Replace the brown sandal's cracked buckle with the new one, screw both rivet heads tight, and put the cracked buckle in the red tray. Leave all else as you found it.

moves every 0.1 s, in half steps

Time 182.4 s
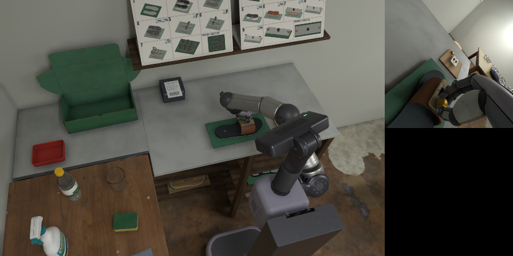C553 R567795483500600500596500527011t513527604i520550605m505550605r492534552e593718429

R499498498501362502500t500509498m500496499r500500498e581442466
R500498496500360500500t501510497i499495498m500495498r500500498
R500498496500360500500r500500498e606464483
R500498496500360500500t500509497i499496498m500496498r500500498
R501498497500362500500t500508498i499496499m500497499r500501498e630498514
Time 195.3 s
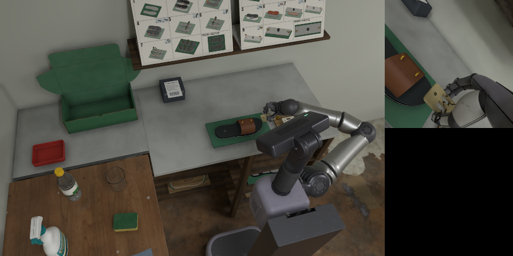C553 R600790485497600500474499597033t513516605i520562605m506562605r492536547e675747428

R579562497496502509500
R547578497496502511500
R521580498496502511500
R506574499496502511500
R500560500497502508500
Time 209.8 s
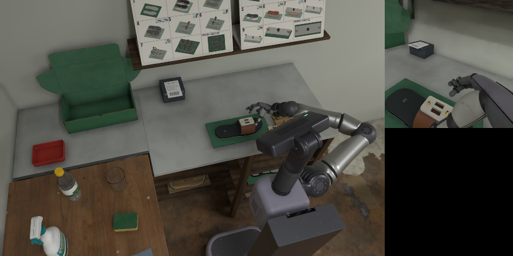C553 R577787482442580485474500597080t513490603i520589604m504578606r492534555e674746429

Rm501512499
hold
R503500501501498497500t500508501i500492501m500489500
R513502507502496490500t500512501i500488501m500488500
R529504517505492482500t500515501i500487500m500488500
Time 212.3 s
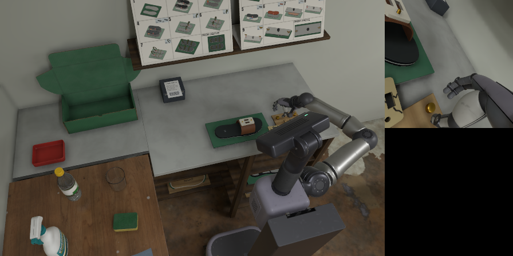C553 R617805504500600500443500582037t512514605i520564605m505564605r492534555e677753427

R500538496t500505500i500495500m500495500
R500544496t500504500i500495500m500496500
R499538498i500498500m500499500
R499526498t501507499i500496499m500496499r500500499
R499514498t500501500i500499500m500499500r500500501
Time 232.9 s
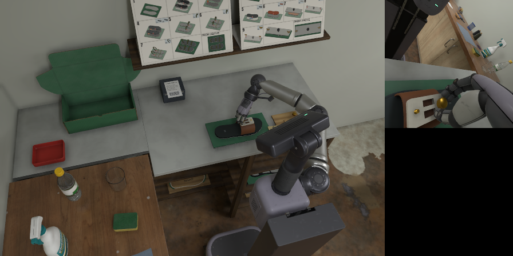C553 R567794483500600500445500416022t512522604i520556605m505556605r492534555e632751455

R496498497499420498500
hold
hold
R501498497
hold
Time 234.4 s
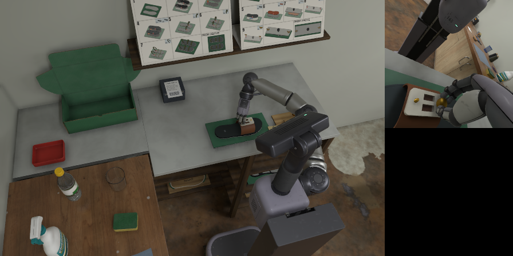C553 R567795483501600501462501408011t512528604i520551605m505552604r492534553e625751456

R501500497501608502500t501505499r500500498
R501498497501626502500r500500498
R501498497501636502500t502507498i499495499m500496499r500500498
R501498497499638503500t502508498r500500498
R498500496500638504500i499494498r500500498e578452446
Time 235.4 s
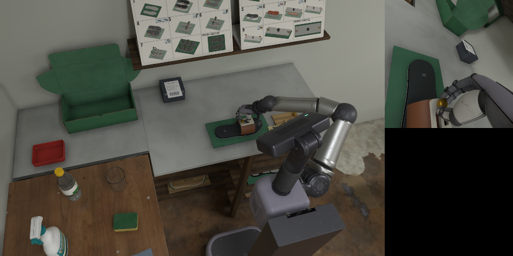C553 R567795482501600500422501562011t511527604i520551605m505551605r492535548e648727437

R499500498501610502500t503509497r500501499
R499500498501618502500
R500498500503626501500
R500498500502634499500e347466444
R500500500502640499500m500495498
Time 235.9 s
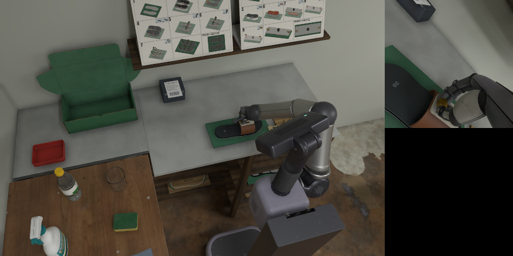C553 R567795482500600500501500600011t512528604i520551605m505552605r492536547e618707421

R498500501502640499500e377516492
R497500499502640499500
R497500499502638499500e410546529
R497502499500640500500e429558546
R497502499500640500500e452568564
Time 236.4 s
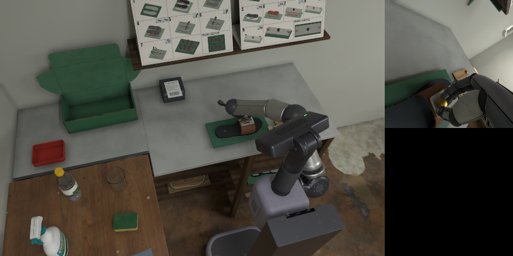C553 R567795483500600501588500548011t513528604i520551605m505551605r492536547e595713423

R497502499500636500500
R497502499500624500500e470568557
R499500498500606500500
R499500498500570500500
hold
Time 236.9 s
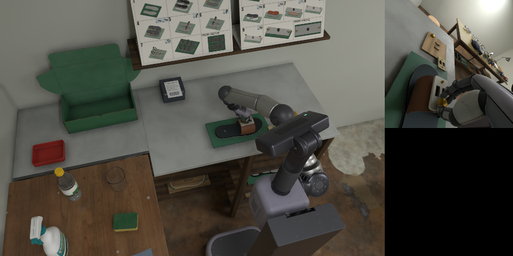C553 R567795483501600501596500473011t513528604i520551605m505552605r492536547e589726434

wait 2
Rt501506499i499496499
Rt501505499i500497499m500497499
Rt500502499i500498499m500499499
Rt500501500i500499500m500499500
R499500498500498500500t500499500i500501500m500501500
R499500498500496500500t500497500i499503500m500503500
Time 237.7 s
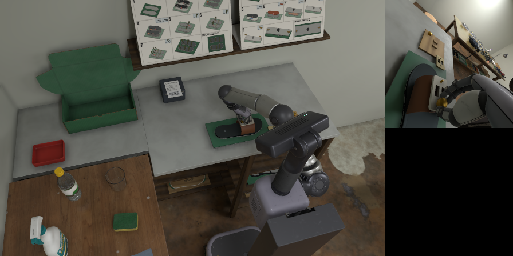C553 R567795483500600501596500471013t513527604i520552605m505552605r492536547e589727435

R499498498500478500500
R499498498500448500500
R499496498500414500500i500502500m500502500r500499502e520454468
R500496496500388500500t500499500r500499504
R500496496499370498500r500498505e552436456
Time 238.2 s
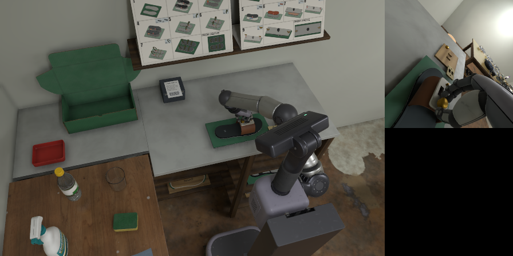C553 R567795483500600501599500514019t512524604i520556605m505556605r492535549e591720430

R500496496499364498500t500498500r500499505
R500496496499362498500t500498501r500499504e581444464
R498496496500362500500r500500503
R498496496500360500500e607466487
R498498496500360500500
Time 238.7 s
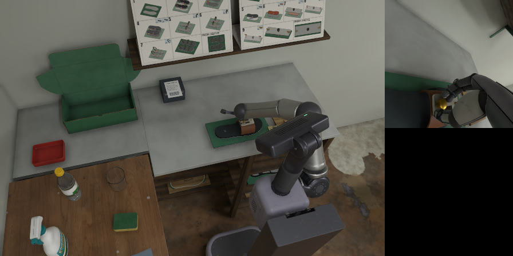C553 R567794483501600500539499592022t512522605i520556605m505556605r492534555e608709423

R501498497500362500500e632502519
R501500497500364500500
R501500497500370500500e652558554
R500500500500380500500
R501498502500388500500
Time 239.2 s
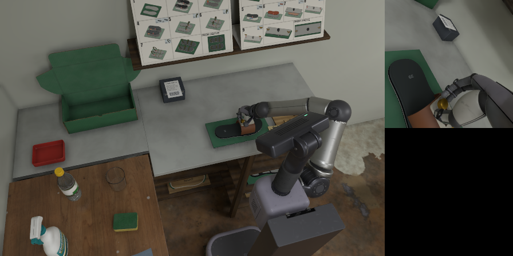C553 R567794482501600500444500583022t512522605i520556605m505556605r492534555e638715431

R502498504500390500500
R502498504500390500500
R502500504500386500500
R501500502500376500500
R500500500501366502500
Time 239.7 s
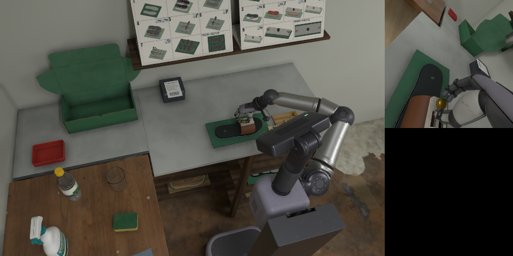C553 R567794483502600500401502514022t512522605i520556605m505556605r492534555e652740444

R497498499501360502500e441568556
R496498497499358503500
R495500498500358500500
R496500497500364500500
R496500497500378500500
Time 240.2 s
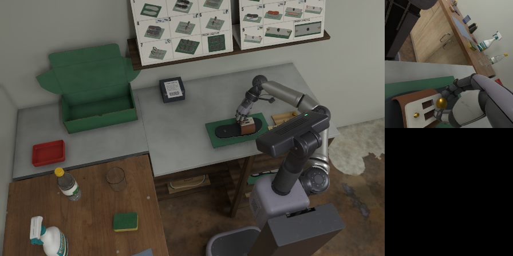C553 R567794483500600501438501422022t512522605i520556605m505556605r492534555e635750455

R496498497499402498500
R498498496501440497500
hold
hold
hold
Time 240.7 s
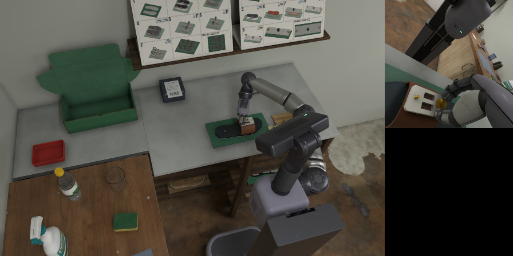C553 R567794483500600500477500403022t512522605i520556605m505556605r492534555e623751456

hold
hold
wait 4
Rt500506500i500496500m500496501
R498498496498500501500
R498498496498502501500t500506500i500496500m500496500
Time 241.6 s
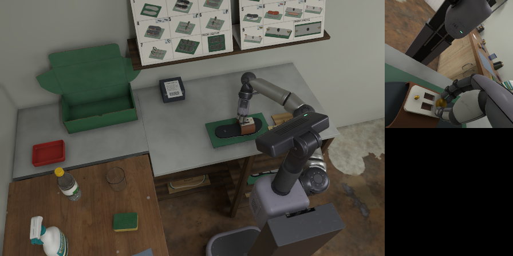C553 R567794483500600500477500403015t512526605i520553605m505553606r492534555e623751456

Rt500502499i500499500m500499499
R499498498500504500500t501506498i500498500m500498499r500500499
R499498498500510500500t501510496i499496498m500496498r500500497e510506502
R499498498500536500500t501511496e533504499
R498500496500568500500t501511497i499495498m500495498
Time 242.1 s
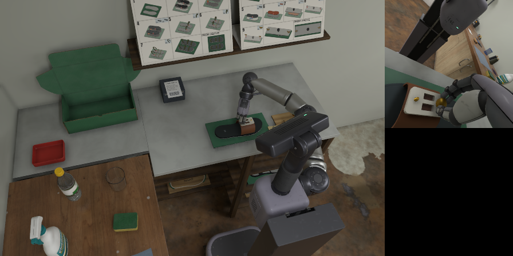C553 R567795483500600500465500406011t512528604i519552605m506552605r492534552e625752456

R500498496502600499500r500500498
R500498496500622500500r500500498
R500498496500634500500r500500498e615476461
R500498496501638502500r500500498
R498498496501636502500
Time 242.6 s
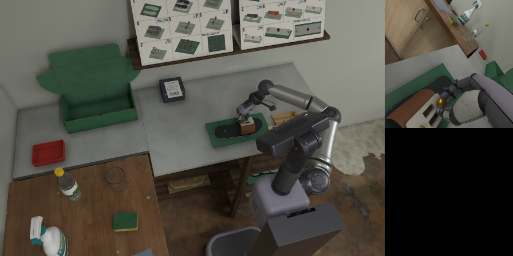C553 R567795483502600501404502472011t512528604i520552605m506551605r492534550e646747450

R498498496502634504500r500501498e559438444
R497498495502626504500
R496500496502620504500e485388438
R496500496501614502500
R496500496501612502500t503510497m499495498r500501499
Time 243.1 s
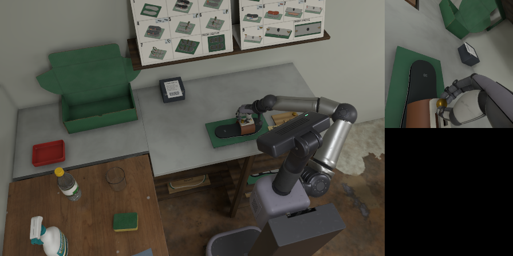C553 R567795482501600500419501559011t511528604i519551604m506552605r492535548e649728438

R496500497501612502500e362366412
R499498498501618502500
R500498500502626499500
R498500501502634499500e341460436
R498500501504638498500
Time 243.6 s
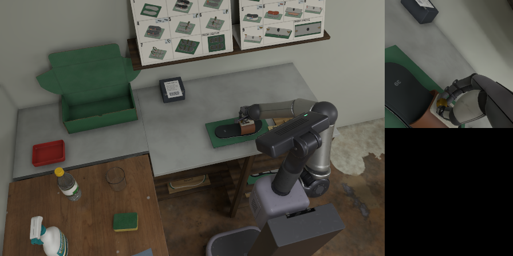C553 R567795482500600499497501600011t512528604i519552605m505552605r492536547e618706421

R497500499504640498500e373514483
R497500499502642499500
R496500500500642500500e410546529
R495500498500640500500e433558553
R496502497499640498500e447568564
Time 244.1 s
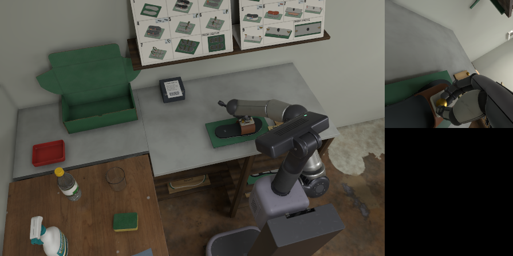C553 R567794483499600501585500552011t512528604i519552605m505551604r492536547e596713422

R496502497499638498500
R496502497497628499500
R496500497497612499500
R496500497497576499500e487544538
R496500497497540499500
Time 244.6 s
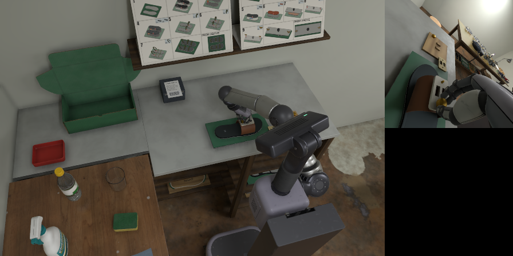C553 R567795483500600501597500474011t512528604i520552605m505551605r492536547e588726433

hold
R498500496500504500500
hold
hold
Rt501505499i500497499m500497499
R499500498500498500500t500501500i500499500m500499500
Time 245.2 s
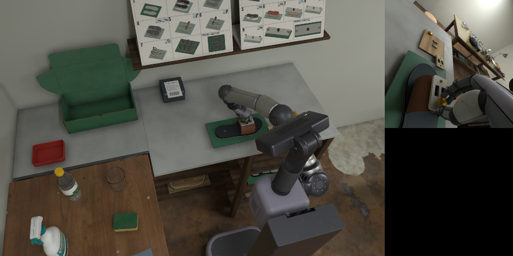C553 R567795483500600500596500471011t513528604i520552605m505551604r492536547e588727434

R499500498500496500500t500499500i500501500m500501500
R499498498500490500500t500498500i500503500m500503500
R499498498500464500500t500497500i500503500m500504500
R499498498500432500500m500503500
R501498497500400500500t500497500e522448458
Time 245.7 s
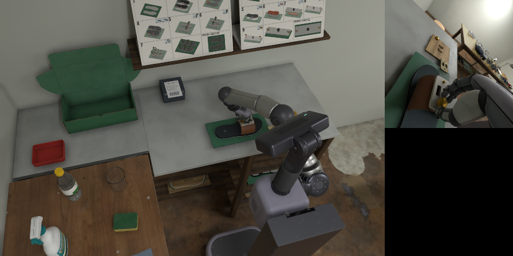C553 R567795483500600500599500489018t513525604i520555605m505555605r492536547e589724432

R500496496500378500500m500501500r500499504
R500494496500366500500t500498500e557434454
R500494496502362499500i500501500r500499505
R498496496502360499500r500499505e588448470
R498498496500360500500m500501500
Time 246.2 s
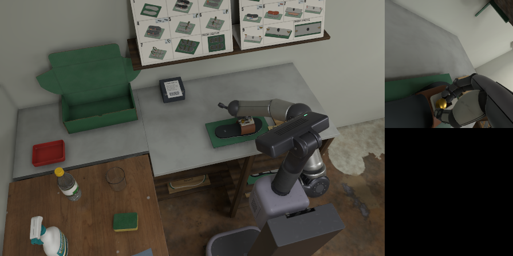C553 R567794483500600501565499576021t513523604i520556605m505556605r492534553e601711422

R498498496499362498500e614474497
R501498497500362500500r500500501
R501498497500364500500
R501500497500366500500e648540547
R499500498500374500500e655574566
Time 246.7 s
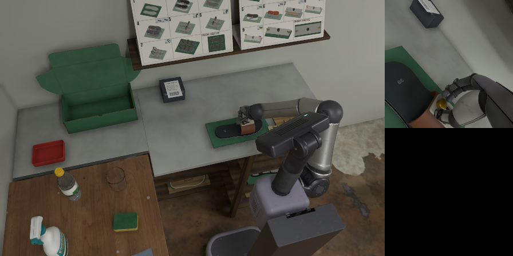C553 R567794482501600500468501595021t513523604i520557605m505557605r492534555e628710425

R500500500500384500500
R502498504500390500500
R502498504501390502500
R501498502501388502500
R501500502500380500500
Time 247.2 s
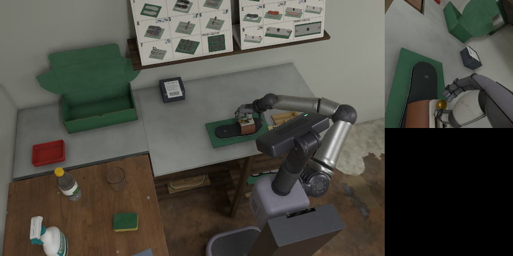C553 R567794482501600500408501539022t513523604i520557605m505557605r492534555e652733440

R501500502500372500500
R498500501500364500500
R497498499501360502500e426560557
R496498497499358503500
R496500497499360503500
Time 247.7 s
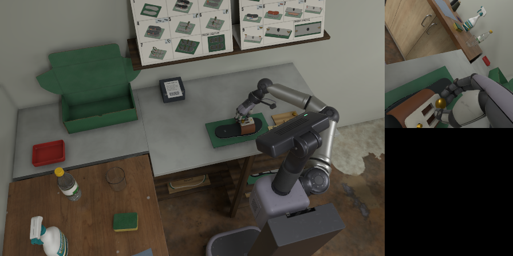C553 R567794483501600501417501445022t513523604i520557605m505557605r492534555e642749452

R496500497498370501500
R496500497500386500500
R496498497501420497500
R498498496
hold
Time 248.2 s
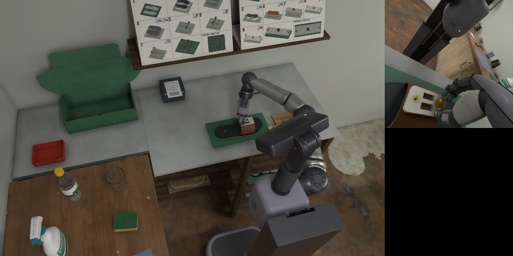C553 R567794483500600500476500403022t513523604i520557605m505557605r492534555e623752456

hold
hold
R499500498500500500500
hold
hold
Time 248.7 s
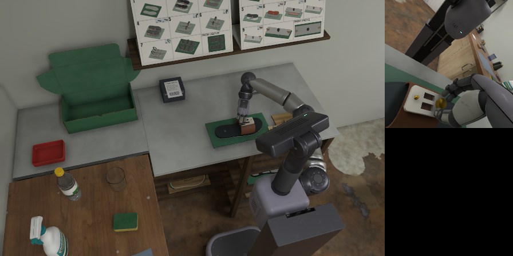C553 R567794483500600500477500403022t513523604i520557605m505557605r492534555e623752456

Rt500505500i500496500m500496500
hold
Ri500496500m500496500
R499498498500502500500t500499500i500496500m500496500
R499498498500504500500t500503499i500499500m501500500
